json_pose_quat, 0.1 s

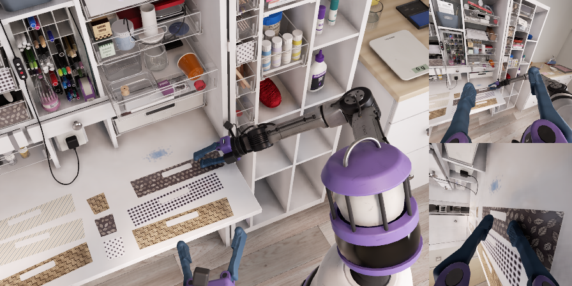R 586 -422 31, 82 36 -44, -40 -18 -90, 29. L 328 99 546, 35 -93 -7, -85 -35 39, 100. Camera 128 528 1421, 25 -58 -78, -93 -36 -3
{"right": {"position": [0.586, -0.422, 0.031], "rotation": [0.444, -0.709, 0.464, -0.291], "gripper": 0.029}, "left": {"position": [0.328, 0.099, 0.546], "rotation": [0.493, 0.672, -0.288, 0.472], "gripper": 0.100}}

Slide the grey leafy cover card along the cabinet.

{"right": {"position": [0.571, -0.436, 0.026], "rotation": [0.439, -0.712, 0.466, -0.289], "gripper": 0.030}, "left": {"rotation": [0.493, 0.672, -0.288, 0.471]}}
